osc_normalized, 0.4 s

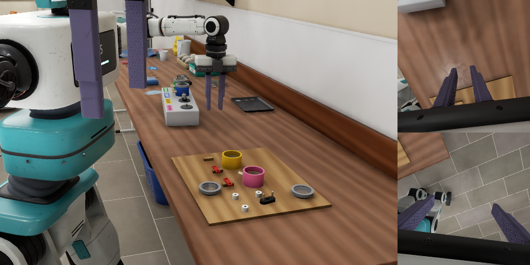R 357 -362 392, 0 0 -100, 0 -100 0, 128. L 325 459 130, 0 0 -100, 93 36 0, 28. Base. Camera 574 -839 531, -21 91 -35, 97 23 1

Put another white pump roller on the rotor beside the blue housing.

[0.000, 0.000, 0.000, 0.000, 0.000, 0.000, -1.00, 0.238, -0.544, -0.058, 0.000, 0.000, 0.000, 0.56, 0.000, 0.000, 0.000]
